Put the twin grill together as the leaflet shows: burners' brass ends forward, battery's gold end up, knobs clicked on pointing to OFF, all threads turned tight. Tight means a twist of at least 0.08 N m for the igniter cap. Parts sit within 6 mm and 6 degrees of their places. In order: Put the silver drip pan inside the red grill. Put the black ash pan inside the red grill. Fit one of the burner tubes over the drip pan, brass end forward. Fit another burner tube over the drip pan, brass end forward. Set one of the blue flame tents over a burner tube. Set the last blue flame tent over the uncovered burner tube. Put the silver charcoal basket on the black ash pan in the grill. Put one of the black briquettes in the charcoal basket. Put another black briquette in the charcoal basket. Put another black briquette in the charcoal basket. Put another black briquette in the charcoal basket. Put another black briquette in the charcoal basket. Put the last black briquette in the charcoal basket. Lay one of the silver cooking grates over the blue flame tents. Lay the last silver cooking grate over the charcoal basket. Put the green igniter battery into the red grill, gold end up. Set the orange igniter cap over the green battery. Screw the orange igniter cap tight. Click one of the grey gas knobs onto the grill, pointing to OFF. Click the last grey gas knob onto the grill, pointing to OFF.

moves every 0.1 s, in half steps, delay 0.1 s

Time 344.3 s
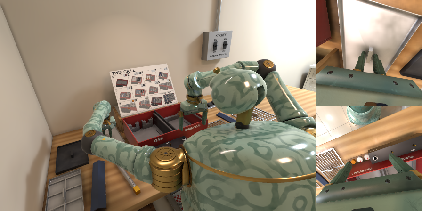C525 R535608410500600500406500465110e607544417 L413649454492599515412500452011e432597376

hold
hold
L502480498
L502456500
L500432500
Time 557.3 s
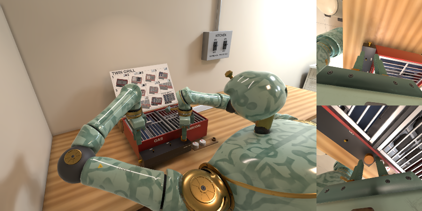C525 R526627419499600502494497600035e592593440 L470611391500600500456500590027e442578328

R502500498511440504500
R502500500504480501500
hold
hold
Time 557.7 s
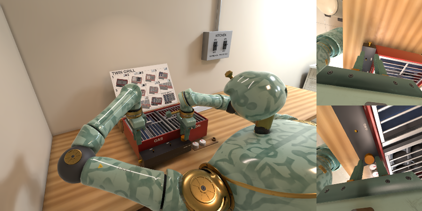C525 R526627419497600507468492594035e593594440 L470611391500600500456500590027e442578328

hold
R500502500
R498504500
R500508500
R500512498
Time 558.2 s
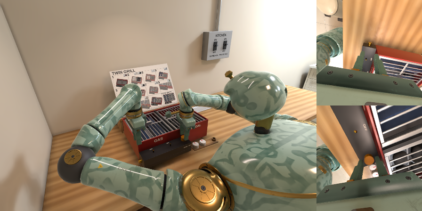C525 R526628419497600507468493594035e593595440 L470611391500600500456500590027e442578328

R502512498493500495500
R502510500486500493489
R500506500489500496500
hold
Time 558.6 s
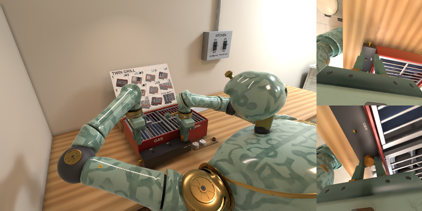C525 R526630419500600500468500595029e592597440 L470611391500600500456500590027e442578328

hold
R500502498500508500495
R500502498500546500500
R500502498500588500500
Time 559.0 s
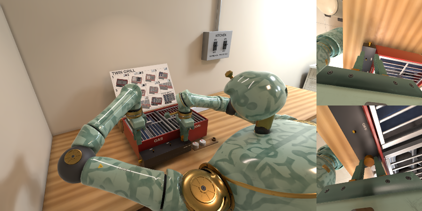C525 R526630419500600500483500598028e593595440 L470611391500600500456500590027e442578328

R500502500500604500500
R500502500500606500500
R500502500500608500500
R500502500500608500500
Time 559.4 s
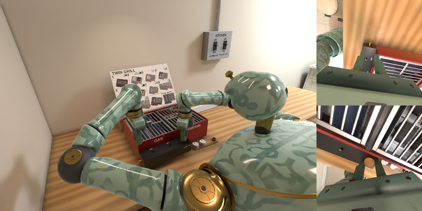C525 R526630419499600500560501580028e595585441 L470611391500600500456500590027e442578328

R500502502502608498500
R500500502500608498500
R500500502500606500500
R500500502502606500500
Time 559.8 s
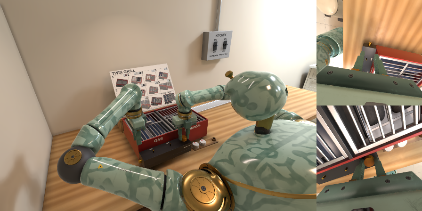C525 R526630419500600499599500510028e596575439 L470611391500600500456500590027e442578328

R500500502502606500500
R502500502502608500500
R502500502502608498500
R502500502500606498500
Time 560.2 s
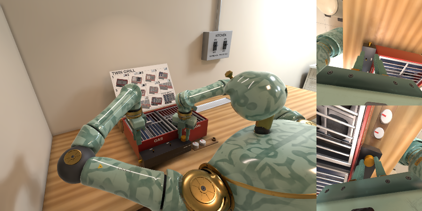C525 R526631419500600500568500426028e596565435 L470611391500600500456500590027e442578328

R502500502500606500500
R502498502500608500500
R502498502500608498500
R502498502500608498500
